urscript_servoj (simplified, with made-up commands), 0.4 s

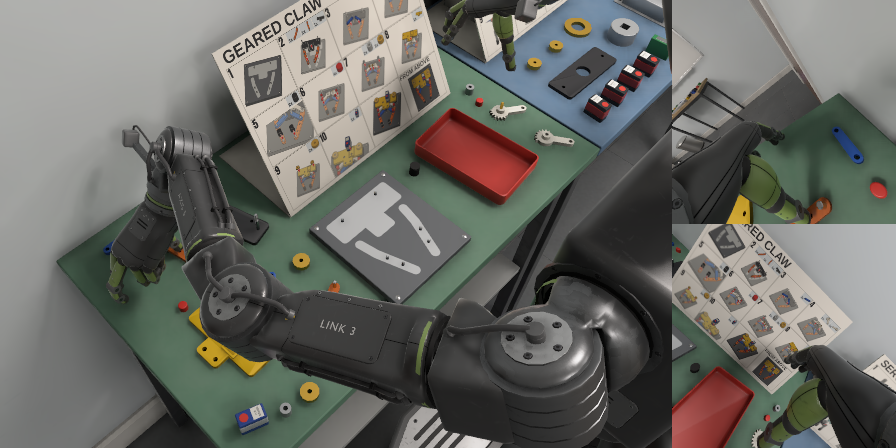R joints 85 73 -85 122 64 -63 45, 461 -278 182, -1 0 -100, 98 17 -1, 96, tips 15 -12 123, 21 106 124, 4 106 125, -13 107 122, -28 104 102. L joints 65 23 -68 50 32 -102 117, 595 329 28, 0 1 -100, 8 -100 -1, 96, tips 15 12 123, 23 -104 125, 6 -104 126, -10 -40 66, -22 -39 59. Torso joints 386. Base. Camera 16 492 915, 40 -40 -82, -70 -71 0
right: servoj([1.4806, 1.2757, -1.4830, 2.1249, 1.1183, -1.0990, 0.7769])
right: rq_move(0)
right: set_thumb([0.015, -0.012, 0.123])
right: set_index([0.021, 0.106, 0.124])
right: set_middle([0.004, 0.106, 0.125])
right: set_ring([-0.013, 0.107, 0.122])
right: set_little([-0.028, 0.104, 0.102])
left: servoj([1.1359, 0.3955, -1.1917, 0.8692, 0.5624, -1.7762, 2.0464])
left: rq_move(0)
left: set_thumb([0.015, 0.012, 0.123])
left: set_index([0.023, -0.104, 0.125])
left: set_middle([0.006, -0.104, 0.126])
left: set_ring([-0.010, -0.040, 0.066])
left: set_little([-0.022, -0.039, 0.059])
set_torso([0.386])
set_base([0.000, 0.000, 0.0000])

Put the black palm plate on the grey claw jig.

left: servoj([1.1517, 0.4307, -1.1875, 0.9769, 0.5636, -1.8232, 2.0125])
left: rq_move(25)
left: set_thumb([0.015, 0.004, 0.124])
left: set_index([0.024, -0.099, 0.126])
left: set_middle([0.006, -0.098, 0.126])
left: set_little([-0.021, -0.039, 0.059])
set_base([0.000, 0.000, -0.0002])
